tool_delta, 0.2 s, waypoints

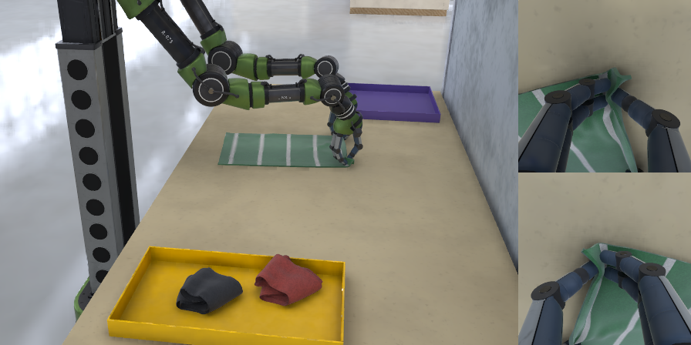R 263 752 1680, -4 100 -2, -94 -4 -34, 0, tips 0 -13 145, 12 3 146, -12 5 146. L 276 754 1881, -4 100 1, 90 4 -44, 0, tips 0 15 144, 12 -1 145, -12 -2 145. Base. Camera 1571, 0 43 90, 100 0 0

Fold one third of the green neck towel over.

R500510485501499499499t500523489i500483492m500482491 L499491485498501501500t500479490i500514492m500515493 B500500500
